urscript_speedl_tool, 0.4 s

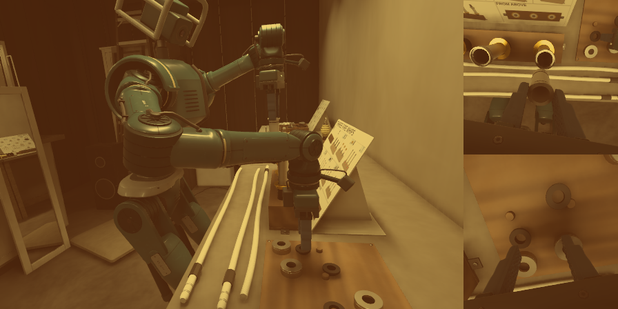R 141 324 544, 1 100 1, -16 1 -99, 54. L 116 72 770, 1 100 0, -35 1 -94, 32. Base. Camera 388, -2 23 97, 100 7 0

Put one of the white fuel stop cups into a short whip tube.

speedl(in_tool([0.000, 0.000, 0.000, 0.00, 0.00, 0.00]), a=5) # right
rq_move(129) # right
speedl(in_tool([0.056, 0.006, 0.020, 0.00, 0.00, 0.00]), a=5) # left
rq_move(255) # left
set_base([0.000, 0.000, 0.000])
